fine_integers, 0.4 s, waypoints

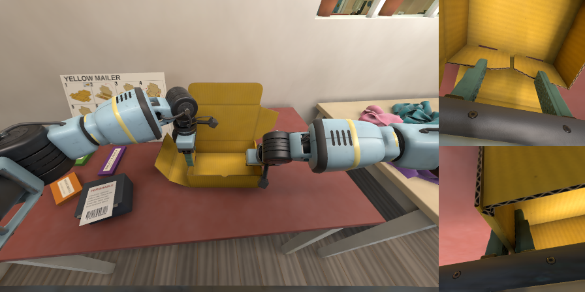R 553 -142 39, 46 1 -89, 0 100 1, 9. L 554 103 85, 0 1 -100, -100 -2 0, 66. Base. Head 0 46. Camera 205 0 493, 70 0 -72, 0 -100 0
55271,-14157,3872,19,26684,153,937,55431,10276,8515,-22320,21985,52,6558,0,0,0,15,8033

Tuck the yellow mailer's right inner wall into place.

55312,-14364,1664,37,26857,113,757,55433,10316,7436,-22335,21990,114,6496,1,-13,0,-8,8032
